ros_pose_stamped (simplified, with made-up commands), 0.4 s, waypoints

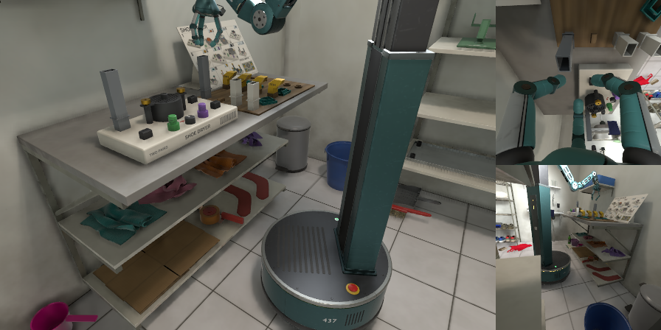R 500 -242 1034, 11 21 -97, -50 86 13, 47, tips 0 -32 153, 28 16 153, -27 16 153. Base. Camera 205 947 1199, 10 -86 -50, -99 -10 -2
pose: {position: {x: 0.4998, y: -0.2421, z: 1.0339}, orientation: {x: -0.253, y: 0.960, z: 0.089, w: 0.083}}
gripper: {position: 0.0470}
thumb: {thumb_x: 0.0000, thumb_y: -0.0316, thumb_z: 0.1526}
index: {index_x: 0.0278, index_y: 0.0160, index_z: 0.1526}
middle: {middle_x: -0.0274, middle_y: 0.0158, middle_z: 0.1525}
base: {forward: 0.0000, left: 0.0000, turn_left: 0.000}

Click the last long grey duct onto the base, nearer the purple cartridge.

pose: {position: {x: 0.5163, y: -0.2671, z: 1.0099}, orientation: {x: -0.253, y: 0.960, z: 0.084, w: 0.086}}
index: {index_x: 0.0276, index_y: 0.0162, index_z: 0.1526}
middle: {middle_x: -0.0272, middle_y: 0.0159, middle_z: 0.1527}
base: {forward: 0.0001, left: 0.0000, turn_left: 0.000}
